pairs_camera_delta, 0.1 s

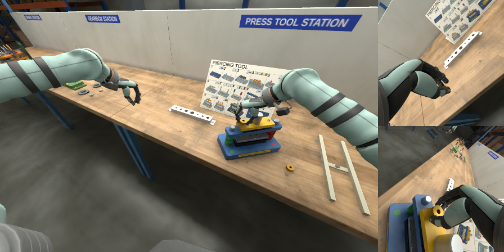R 216 -20 523, 0 74 67, -80 -40 44, 21, tips 14 23 104, 20 56 105, 5 56 105. L -225 -101 549, 3 73 68, -48 61 -63, 5, tips 13 -30 105, 20 -48 105, 5 -48 105. Base. Camera 517, -3 -73 -68

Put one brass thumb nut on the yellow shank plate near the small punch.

R: position x=+0 y=+2 z=+1 rotation rx=-0.1 ry=+11.3 rz=+10.5 grip=-15 thumb thumb_x=+1 thumb_y=+13 thumb_z=-4 index index_x=-1 index_y=-6 index_z=-2 middle middle_x=+1 middle_y=-7 middle_z=-2 | L: position x=+0 y=+0 z=+0 grip=+1 thumb thumb_x=+0 thumb_y=+1 thumb_z=+0 index index_x=+0 index_y=-1 index_z=+1 middle middle_x=+0 middle_y=+0 middle_z=+1 | base forward=+0 left=+0 turn_left=+0.0
